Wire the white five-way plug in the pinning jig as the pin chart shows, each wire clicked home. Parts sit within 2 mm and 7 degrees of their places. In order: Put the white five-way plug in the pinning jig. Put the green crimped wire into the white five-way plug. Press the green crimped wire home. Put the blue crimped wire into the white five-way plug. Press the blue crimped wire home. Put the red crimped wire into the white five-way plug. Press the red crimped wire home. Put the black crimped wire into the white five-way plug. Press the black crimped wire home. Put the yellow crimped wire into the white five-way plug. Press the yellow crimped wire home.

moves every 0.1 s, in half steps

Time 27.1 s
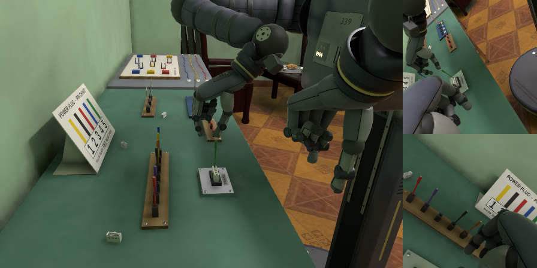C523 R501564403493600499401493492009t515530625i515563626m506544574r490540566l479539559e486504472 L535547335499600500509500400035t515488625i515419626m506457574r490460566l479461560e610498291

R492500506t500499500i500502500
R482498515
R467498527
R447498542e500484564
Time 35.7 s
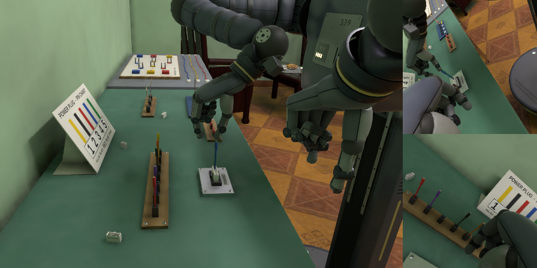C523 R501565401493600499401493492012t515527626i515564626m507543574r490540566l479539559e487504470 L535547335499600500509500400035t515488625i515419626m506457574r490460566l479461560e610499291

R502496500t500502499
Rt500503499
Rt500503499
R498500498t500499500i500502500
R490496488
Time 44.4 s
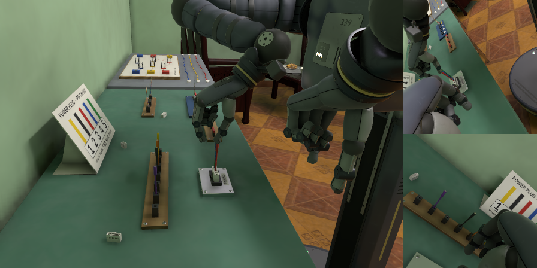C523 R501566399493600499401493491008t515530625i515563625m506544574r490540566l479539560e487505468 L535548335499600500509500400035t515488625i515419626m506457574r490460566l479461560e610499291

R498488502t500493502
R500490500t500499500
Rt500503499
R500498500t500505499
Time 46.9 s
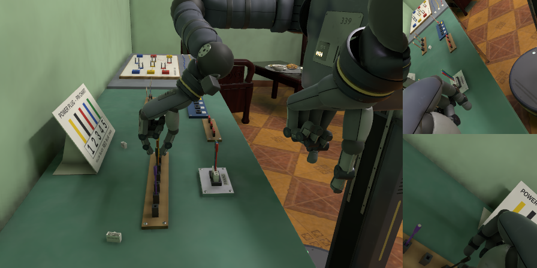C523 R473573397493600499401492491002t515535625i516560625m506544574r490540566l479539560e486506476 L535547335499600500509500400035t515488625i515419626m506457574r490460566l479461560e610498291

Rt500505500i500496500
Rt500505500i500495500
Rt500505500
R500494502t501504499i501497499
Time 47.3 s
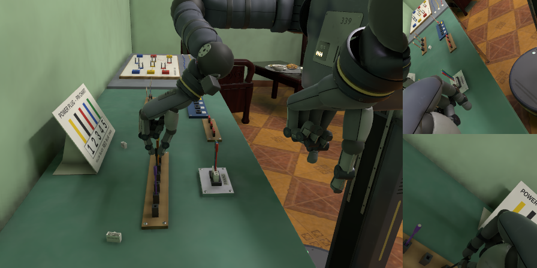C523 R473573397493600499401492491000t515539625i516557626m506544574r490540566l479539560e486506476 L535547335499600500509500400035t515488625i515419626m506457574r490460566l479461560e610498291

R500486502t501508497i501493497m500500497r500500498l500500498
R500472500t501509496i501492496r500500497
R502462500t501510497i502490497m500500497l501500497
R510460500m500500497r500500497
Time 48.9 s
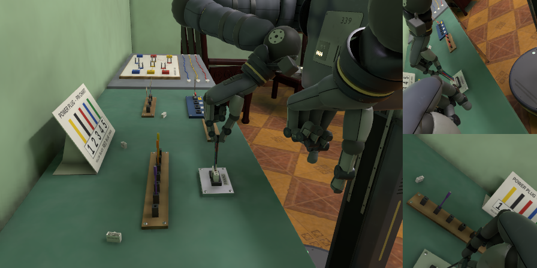C523 R506565397493600497401493491000t515540625i517556626m507545563r490542557l478542551e488504465 L535547335499600500509500400035t515488625i515419626m506457574r490460566l479461560e610498291

Rr499501499
hold
R500502502
R502504502502500500500
R502506502
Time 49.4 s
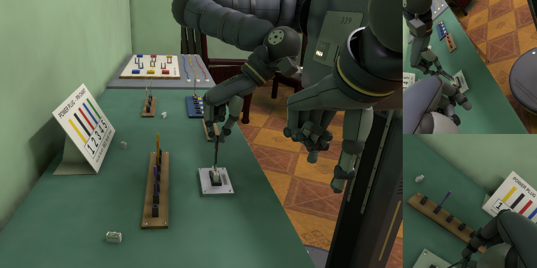C523 R506565398493600498401493491000t515540625i517556626m507545563r489543556l478542551e488504465 L535547335499600500509500400035t515488625i515419626m506457574r490460566l479461560e610498291

R500508500
R500514500
R500516500
R500518502t502510497
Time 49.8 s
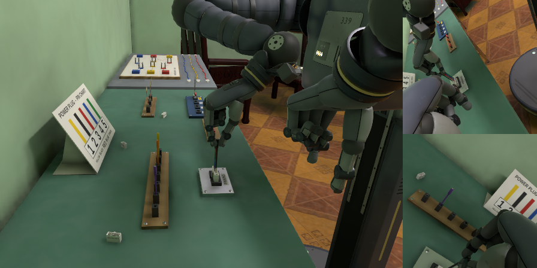C523 R506568398493600498401493491000t515540625i517556626m507545563r489543556l478542551e488506464 L535547335499600500509500400035t515488625i515419626m506457574r490460566l479461560e610498291

R500518502
R500512500
hold
hold
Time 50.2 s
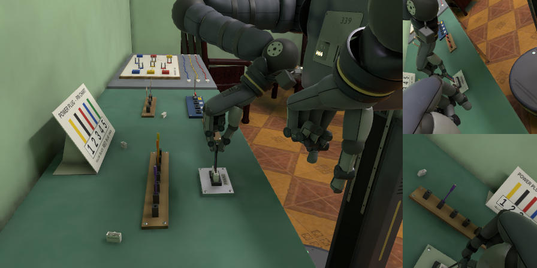C523 R506571398493600498401493491000t516540625i517556626m507545563r489543556l478542551e488507464 L535547335499600500509500400035t515488625i515419626m506457574r490460566l479461560e610498291

hold
Rt501505498i500495498
Rt499500500i500499500
Rt500499500i500502500
R500494500t500498500i500503500
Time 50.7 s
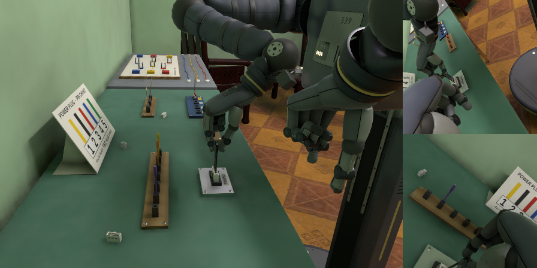C523 R506570398493600498401493491000t515539625i517557626m507545563r489543556l478542551e488507464 L535547335499600500509500400035t515488625i515419626m506457574r490460566l479461560e610498291

R500482500t501497500i500504500
R500472502t500491500i499507500m500500502r500499502l500499501
R498474502502500500500i499505500m500501504r501497503l501498505
R498482500t500495499i499502499m500499505r500498506l500499503
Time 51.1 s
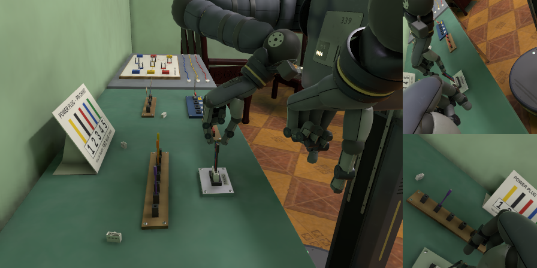C523 R506566398493600499401493491008t515532625i516564626m507545565r490541558l478541553e488505465 L535547335499600500509500400035t515488625i515419626m506457574r490460566l479461560e610498291

R498490498m500498507r500499504l501499505e502486496
Rm500499506l501499504
Rm500501504r500500502
Rm500500502r500500502l501499502
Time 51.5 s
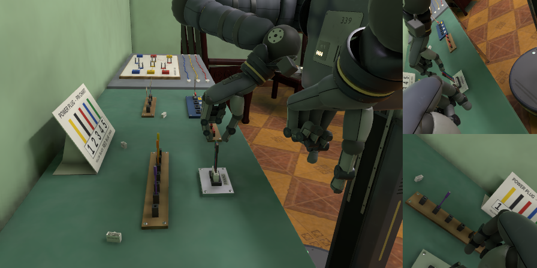C523 R505564398493600499401493491008t516531624i516563625m507544572r490540562l479539558e488503464 L535547335499600500509500400035t515488625i515419626m506457574r490460566l479461560e610498291

Rm500500502r500500502
R498500500r500500502l500500501
R484498498r500500502
R470498497
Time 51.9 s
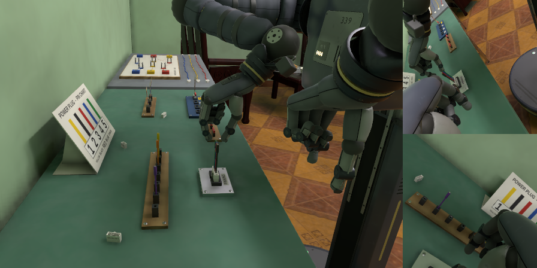C523 R504564397493600499401493491008t516531624i516563625m507544573r490540565l479539559e488503465 L535547335499600500509500400035t515488625i515419626m506457574r490460566l479461560e610498291

R478502497
R492508498
R500512500m500500501r500500501
R502514502
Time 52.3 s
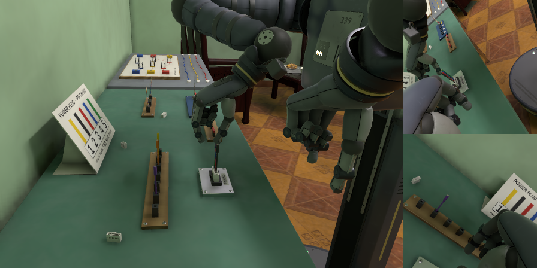C523 R501566397493600499401493491008t516531624i516563625m507544574r490540566l478539560e487504466 L535547335499600500509500400035t515488625i515419626m506457574r490460566l479461560e610498291

R504516504
R506518506t499499501
R504516506t499497501
Rt499494502
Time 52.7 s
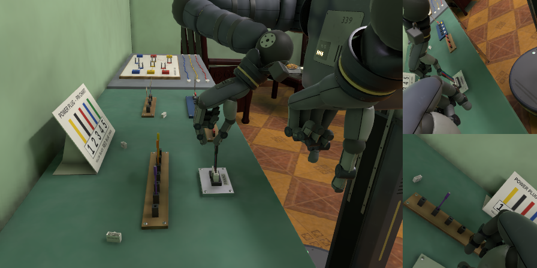C523 R502567397493600498401493491003t516536623i516563625m507544574r490540566l479539560e487505466 L536547335499600500509500400035t515488625i515419626m506457574r490460566l479461560e610498291

R494508500502502500500
R492498498t498491503
R494492498t498491502
R498488500
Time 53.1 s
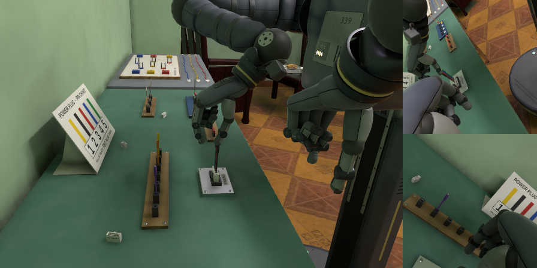C523 R501566397493600499401493492009t515530625i516563625m507544574r490540566l479539560e487504466 L535548335499600500509500400035t515488625i515419626m506457574r490460566l479461560e610498291

R500488500t500498500
Rt501503499
Rt501504499
hold
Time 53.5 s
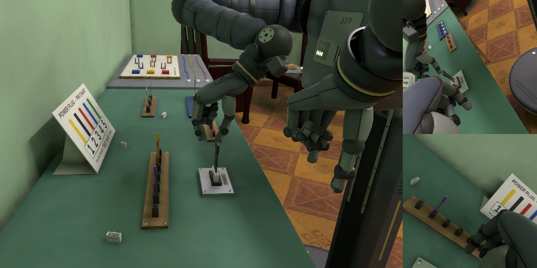C523 R501564397493600499401493492010t515529625i516563625m507544574r490540566l479539560e487504466 L535547335499600500509500400035t515488625i515419626m506457574r490460566l479461560e610498291

hold
R488500508t500499500i499502500
R475500519
R457500531e493484550
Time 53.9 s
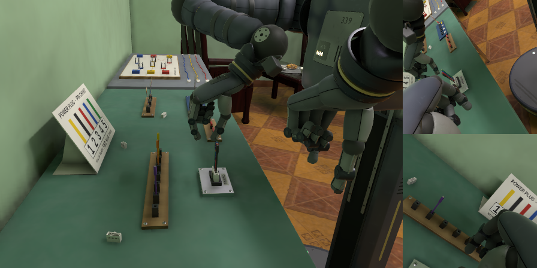C523 R499565398493600499401493492010t515529624i515564625m507544574r490540566l479539560e487503470 L535547335499600500509500400035t515488625i515419626m506457574r490460566l479461560e610498291

R441500542
R431498548
R427500552
R429504550
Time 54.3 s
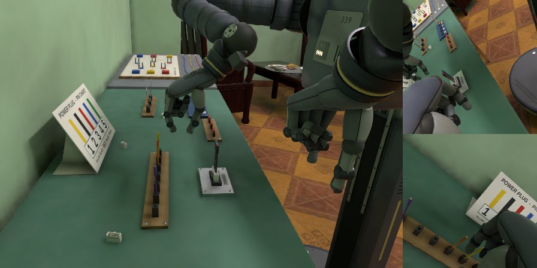C523 R484565409493600499401493492011t515529624i515565625m507544574r490540566l479539560e486501486 L535547335499600500509500400035t515488625i515419626m506457574r490460566l479461560e610498291

R435508544
R449516533
R467524525
R484526512e502508510
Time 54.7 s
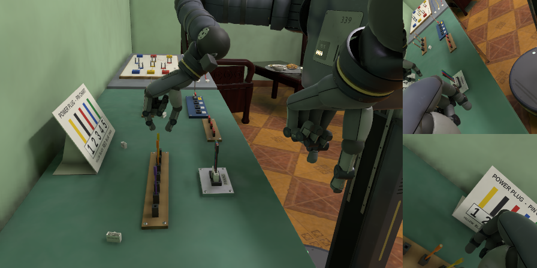C523 R472568417493600499401493492011t515529624i515565625m507544574r490540566l479539560e487502497 L535547335499600500509500400035t515488625i515419626m506457574r490460566l479461560e610498291

R494522504
R500512500
hold
hold
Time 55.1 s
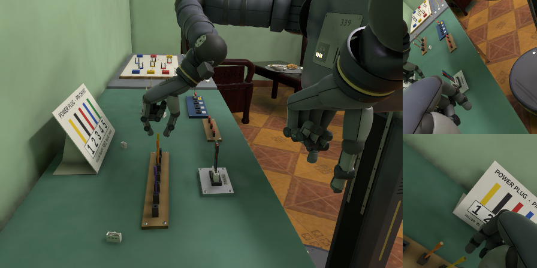C523 R472571417493600499401493492011t515529624i515565625m507544574r490540566l479539560e487503497 L535547335499600500509500400035t515488625i515419626m506457574r490460566l479461560e610499291

hold
R500506498t500505500i500496500
R500514496
Rt500505500
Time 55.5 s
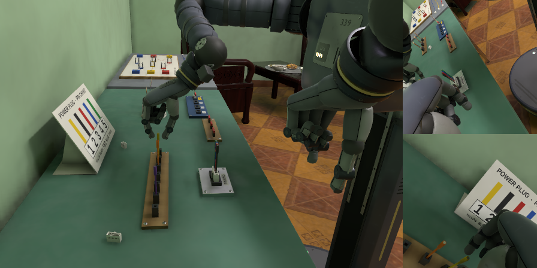C523 R472573417493600499401493492006t515532624i515563625m507544574r490540566l479539560e487504496 L535547335499600500509500400035t515488625i515419626m506457574r490460566l479461560e610499291

R500504500t500505500i500496500
Rt500504500i500496500
Rt500504500i500496500
Rt500505500i500496500
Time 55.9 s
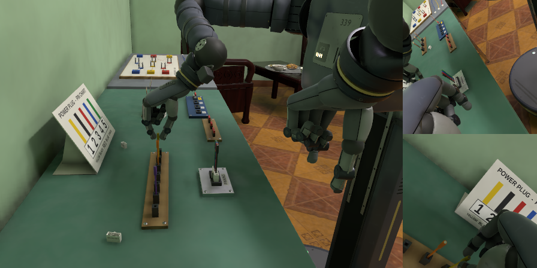C523 R472573417493600499401493492000t515537624i516558625m507544574r490540566l479539560e487505496 L535547335499600500509500400035t515488625i515419626m506457574r490460566l479461560e610499291

Ri501496500
R500494500i500497500
R502486500t501504498i501496498m500499499r500500499
R502472502t501508497i501492497m500500497r500500497l501500497
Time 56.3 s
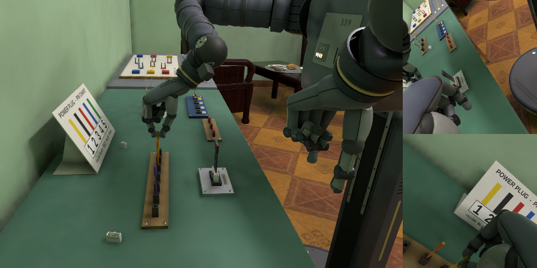C523 R472571417493600499401493492000t515539625i516556625m507544574r490540566l479539559e487504496 L535547335499600500509500400035t515488625i515419626m506457574r490460566l479461560e610499291

R500460500
R506460494t500508497m500500497r500500497e500472498
R516466486i501492497m500500497r500500497l501500497
R535478469t501508497m500500497
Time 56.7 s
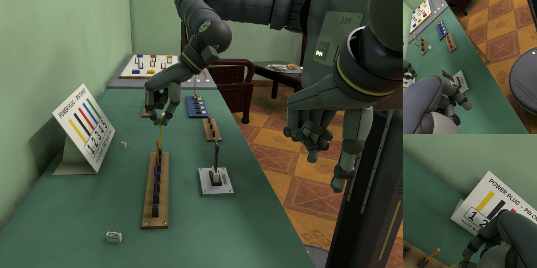C523 R474563414493600499401493492000t515539624i516556625m507544570r490540562l479539556e487499495 L535547335499600500509500400035t515488625i515419626m506457574r490460566l479461560e610498291

R553492454m500500497r500500497
R566500442m500500497r500500497l500500498
R572504438498500500500e496506418
R572506442m500500497r500501498l500501498e502506414
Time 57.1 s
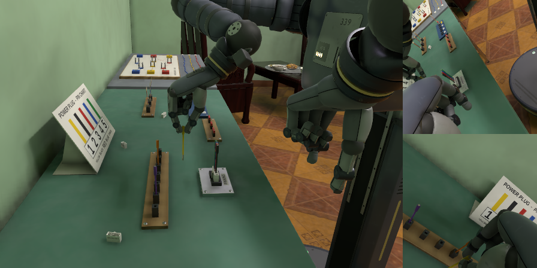C523 R489563402493600498401493492000t515539624i516556625m507544567r490539559l479539553e486500480 L535548335499600500509500400035t515488625i515419626m506457574r490460566l479461560e610499291

R573506450e506512418
R567506466498498500500i501493498m500500497r500501498e506510438
R560508482 Le500500500
R544506495m500501498r500501499l500501499
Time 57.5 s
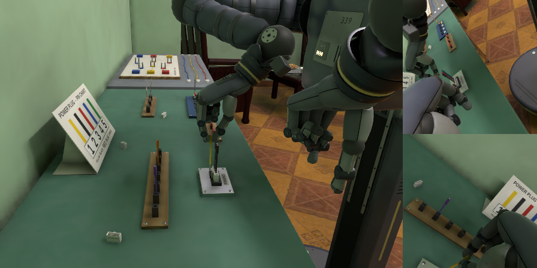C523 R503565395492600497401492491000t515540624i516556625m507544564r490540557l479540552e488502465 L536548335499600500509500400035t515488625i515419626m506457574r490460566l479461560e610498291

R528504501
R512500502
Ri501492497r499502499l500501499
hold
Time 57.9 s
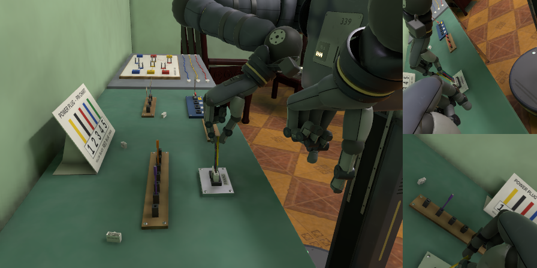C523 R506565396493600497401492491000t515540624i516556625m507545563r490542556l478542551e488504463 L535547335499600500509500400035t515488625i515419626m506457574r490460566l479461560e610498291

R500500500
hold
R504502500500500504500
R506504502500500508500
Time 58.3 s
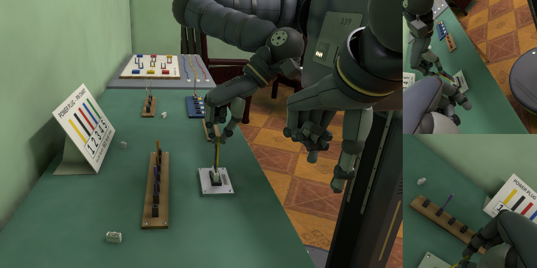C523 R506565396491600497401490491000t515540624i516556625m507545563r490543556l478542551e488504462 L535547335499600500509500400035t515488625i515419626m506457574r490460566l479461560e610498291

R504506502
R500510500
R500514500
R500516502
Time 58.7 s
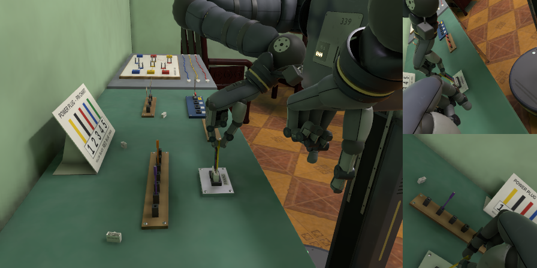C523 R506568396489599497401489491000t515540624i516556625m507545563r490543556l478542551e488505461 L535547335499600500509500400035t515488625i515419626m506457574r490460566l479461560e610498291

R500518500
R500518500
hold
R500502500
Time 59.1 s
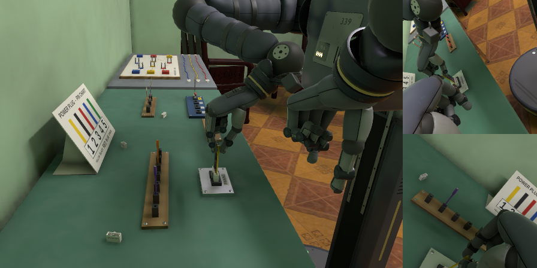C523 R506571396489599497401489491000t515540624i516556625m507545563r490543556l478542551e489507461 L535547335499600500509500400035t515488625i515419626m506457574r490460566l479461560e610498291

R500500500
hold
Rt501506498i501494498
Rt500502499i500498499
R500502500t500499500i500501500
R500500500t500498500i500502500
R500494500t500497500i500503500
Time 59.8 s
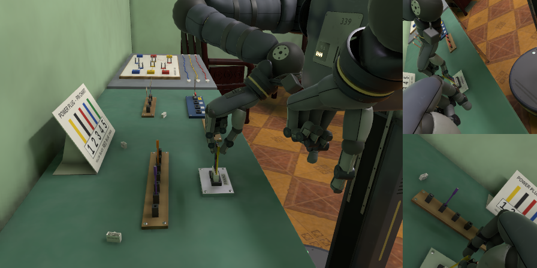C523 R506571396489599497401489491000t515538624i516557625m507545563r490543556l478542551e489507461 L535547335499600500509500400035t515488625i515419626m506457574r490460566l479461560e610498291

R500480500502500500500t500496500i499504500e498482500
R498472500502500498500t500494500i499504500m500498503r500500503l500498504e500474502
R498474500502500494500i499503500m500499503r500499504l500499503e498480508
R496480500502502494500i500502500m499499507r500498507l501498506e498492508
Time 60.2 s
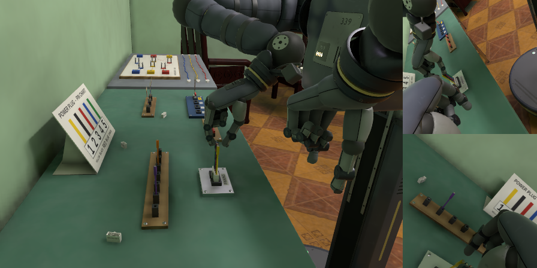C523 R506566395490600498401490491005t515533624i515561625m507544564r490542557l478541552e488503461 L535547335499600500509500400035t515488625i515419626m506457574r490460566l479461560e610498291

R496490500m499500504r500499504l500499503
R500498502t500499500i500501500r500501504l500500503
Rm500500502r500500502l500500502
Rm500500502r500500502
